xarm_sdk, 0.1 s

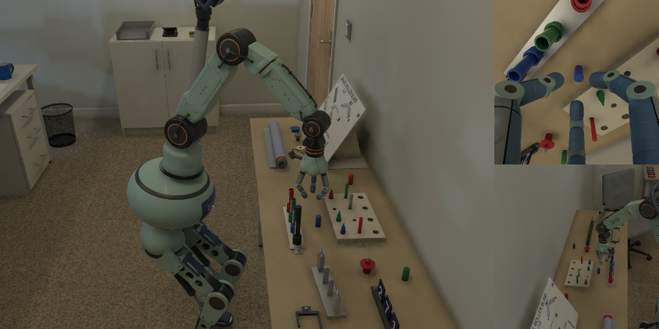R 436 -87 904, 0 -1 -100, 84 54 0, 35, tips 0 -25 146, 22 12 146, -22 13 146. Base. Camera 588 -1475 1793, -23 84 -49, 97 26 -1
arm.set_servo_cartesian([435.6, -86.6, 903.8, -179.9, 0.5, 123.0])
arm.set_gripper_position(207)
arm.move_thumb(0.0, -25.2, 146.5)
arm.move_index(22.0, 12.3, 146.3)
arm.move_middle(-22.0, 12.8, 146.2)
base.move(0.0, 0.0, 0.0)

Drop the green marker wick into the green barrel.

arm.set_servo_cartesian([464.7, -42.4, 899.8, -180.3, 0.4, 123.0])
arm.set_gripper_position(209)
arm.move_thumb(0.0, -25.3, 146.5)
arm.move_index(22.1, 12.5, 146.3)
arm.move_middle(-22.1, 13.0, 146.2)
